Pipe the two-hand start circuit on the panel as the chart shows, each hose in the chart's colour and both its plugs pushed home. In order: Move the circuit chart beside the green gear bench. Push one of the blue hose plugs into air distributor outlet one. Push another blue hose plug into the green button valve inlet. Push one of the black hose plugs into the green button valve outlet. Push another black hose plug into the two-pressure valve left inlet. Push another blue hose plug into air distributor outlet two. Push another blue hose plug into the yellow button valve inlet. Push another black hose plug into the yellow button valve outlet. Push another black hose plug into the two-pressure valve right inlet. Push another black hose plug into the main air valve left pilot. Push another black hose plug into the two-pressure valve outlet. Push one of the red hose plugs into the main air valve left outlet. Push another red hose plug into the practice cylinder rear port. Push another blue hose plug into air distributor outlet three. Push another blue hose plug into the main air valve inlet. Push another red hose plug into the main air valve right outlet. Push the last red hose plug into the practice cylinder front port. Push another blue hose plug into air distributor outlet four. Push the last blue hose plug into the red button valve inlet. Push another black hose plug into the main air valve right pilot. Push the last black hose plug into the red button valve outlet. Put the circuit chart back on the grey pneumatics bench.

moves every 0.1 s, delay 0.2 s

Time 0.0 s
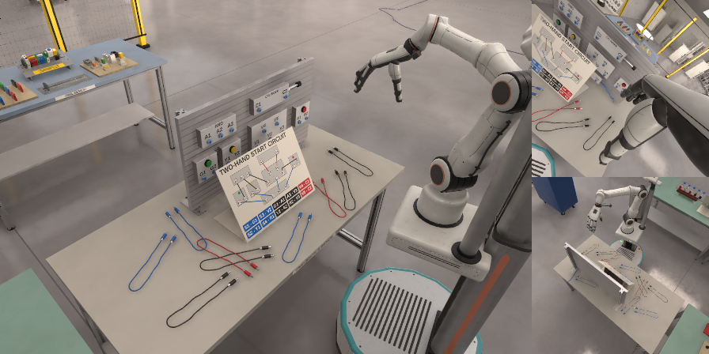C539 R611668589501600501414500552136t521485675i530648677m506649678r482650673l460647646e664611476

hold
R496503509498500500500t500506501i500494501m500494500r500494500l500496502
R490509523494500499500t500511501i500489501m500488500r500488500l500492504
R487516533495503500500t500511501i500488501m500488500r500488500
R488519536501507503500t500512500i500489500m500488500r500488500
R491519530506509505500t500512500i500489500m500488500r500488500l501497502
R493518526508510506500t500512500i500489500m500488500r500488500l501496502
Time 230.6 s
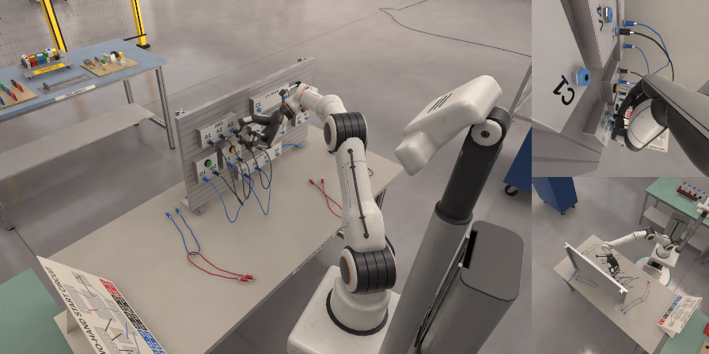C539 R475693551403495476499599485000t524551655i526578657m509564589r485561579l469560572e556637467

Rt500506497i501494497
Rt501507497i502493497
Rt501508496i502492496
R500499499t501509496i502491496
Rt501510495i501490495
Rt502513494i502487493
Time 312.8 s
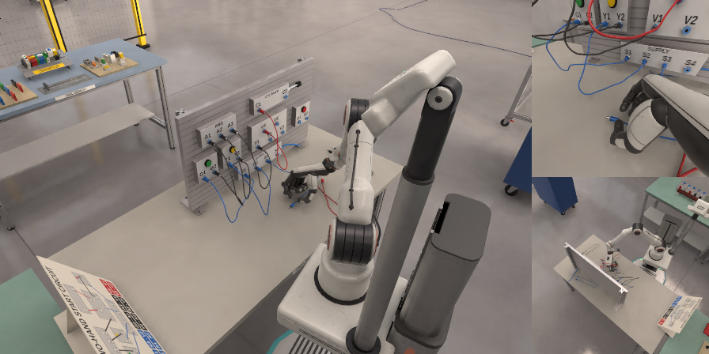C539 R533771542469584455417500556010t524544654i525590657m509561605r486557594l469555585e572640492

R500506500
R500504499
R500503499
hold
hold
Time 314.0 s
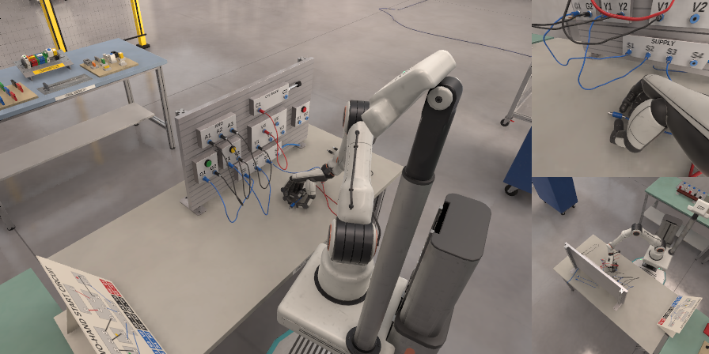C539 R533775542469584455417500556005t525547655i525586657m509561605r486557594l469555585e572642494

Rt500502500i501495500
Rt499503500i500495500
Rt499504500i500495500
Rt499499500i500499500
Rt500503498i501496497m500500499r500500498l501501498
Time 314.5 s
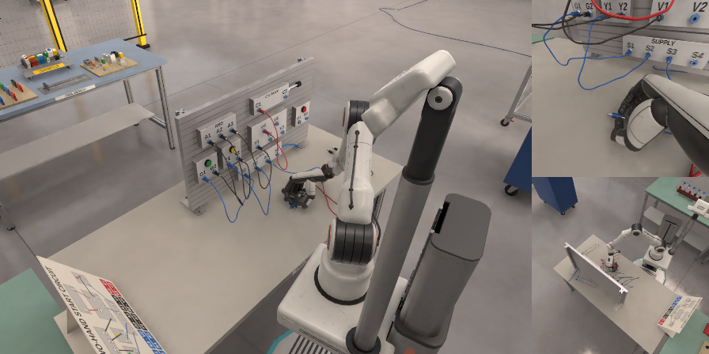C539 R533775542469584455417500556000t525551655i526580658m509561605r486557594l469555585e572642494

Rt501507496i502493495m500500496r500500496l501501496
Rt501510495i502490494m500500495r500500496
R500498499t501507496i501493496m500500495r500500496l501501496
R500495499t500505498i500495498m500500495r500500496l501501496
R500491499t500504499i500496499m500500496r500500496
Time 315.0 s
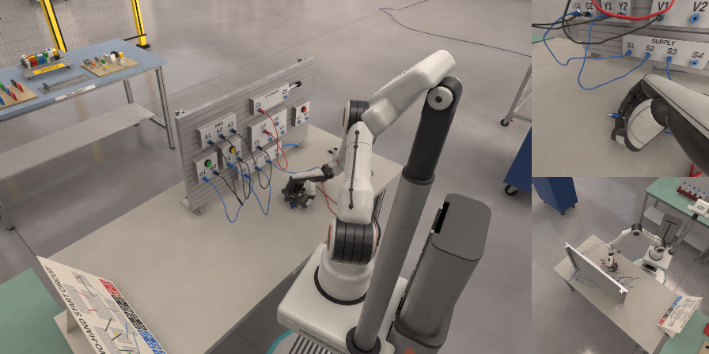C539 R533775542469584455417500556000t525551654i526578656m509561600r486557590l470556581e572642494

R500484499m500500496r500501496l500501497
R500480499m500500496r500501496l500501497
R500486499t501505498m500500496r500501496l500501497
R499495499t501506497i501494497m500500496r500501496l500501497
Rt501507497m500501497l500501497
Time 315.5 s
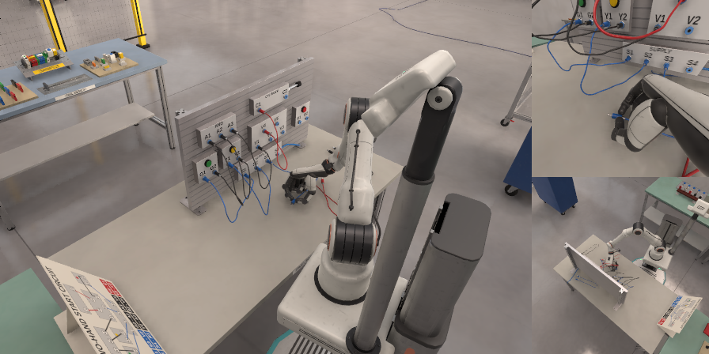C539 R533768542469584455418500557000t524551654i526578657m510562593r486558583l470558575e572638490

Rt501504498i501496498m500501497r499502498l500501498
R500498500499500500500m500502498r499502498
R500487505496504499500
R500476511492509499500r500502499
R501470515488513499500
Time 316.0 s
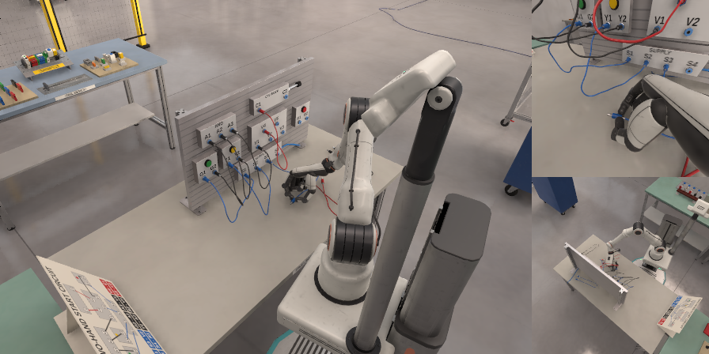C539 R533766543468583453419502558000t525551654i526578657m510564589r486560580l469559572e572637490

R501471517484515499500t501506498i501495497
R501477517483515499500t501507497i501494496
R501483515483515499500t501508497i501493496
R502490513483515499500t501509496i501492496
R501495512483515500500t501510496i502491496
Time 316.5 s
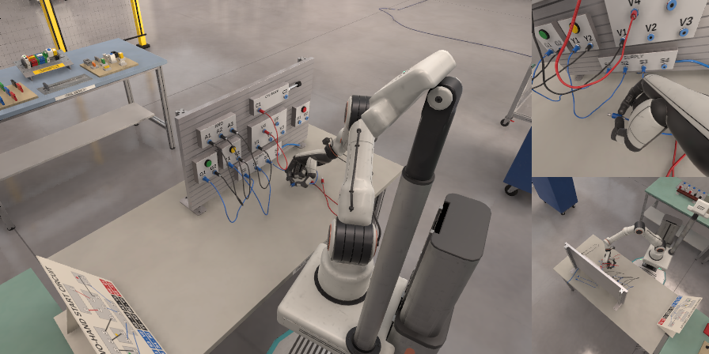C539 R533753551457570443435520574000t525551654i526578656m510564589r486561580l469559572e572635488

R501497512482515500500
R500497513482514499500t501511495i502490495
R500496513482514498500
R499495513482514498500
R499492513482514498500
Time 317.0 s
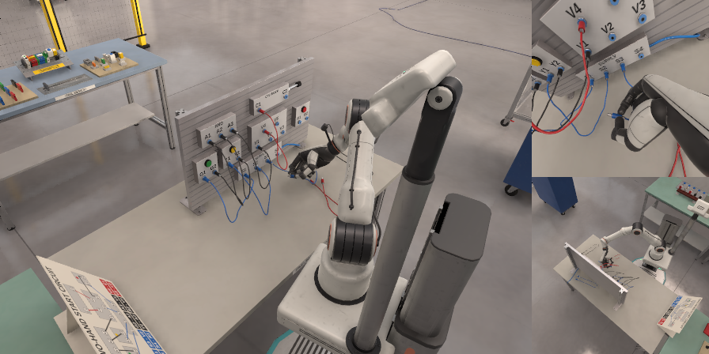C539 R532749559439548437460550576000t525552654i526578657m510564589r486561580l469559572e574641493

R499489513482514497500
R499487514482515497500
R500486514483515497500
R501486514483515498500
R501487513483514498500
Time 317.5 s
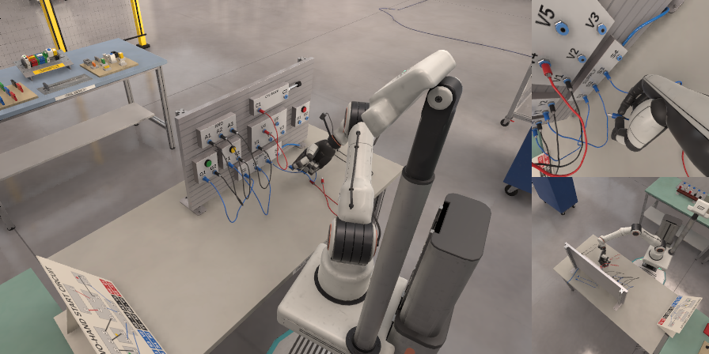C539 R531743567424530443483576563000t525552654i526578657m510564589r486561580l469559572e574644495

R500489513482514498500
R499489512482514498500
R497489512482514498500
R494489511482514497500
R491487510481513496500
